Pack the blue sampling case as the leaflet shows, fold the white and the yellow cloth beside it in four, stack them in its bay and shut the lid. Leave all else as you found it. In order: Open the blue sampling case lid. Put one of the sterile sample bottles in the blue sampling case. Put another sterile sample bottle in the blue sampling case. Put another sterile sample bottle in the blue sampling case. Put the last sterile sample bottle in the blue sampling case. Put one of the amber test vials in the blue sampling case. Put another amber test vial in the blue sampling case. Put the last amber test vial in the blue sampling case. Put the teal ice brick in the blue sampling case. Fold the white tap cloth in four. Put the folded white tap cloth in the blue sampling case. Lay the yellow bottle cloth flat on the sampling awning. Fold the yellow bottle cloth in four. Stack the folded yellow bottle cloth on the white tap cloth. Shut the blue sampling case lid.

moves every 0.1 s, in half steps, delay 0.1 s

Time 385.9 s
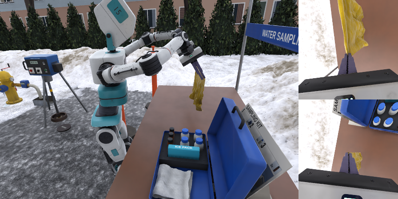C524 R580589500551586495414551508002e502551446 L586588574552585495415552508003e497540629

R534506495498500490500 L534506499500500492500e506504488
R538510494498500488500 L538510496500500488500
R540516494499500486500 L540514496499500486500
R536522495499500484500 L538522498499500484500
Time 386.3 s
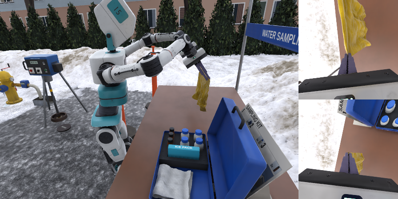C524 R587590500557582495419558507002e503552446 L593590573557582495419558507003e498542627

R524530495497500484500 L526530499499500484500
R512536498498500488500 L512538500500500488500
R496546498500500496500 L496546500500500496500
R480552499500500506500 L480554501500500506500
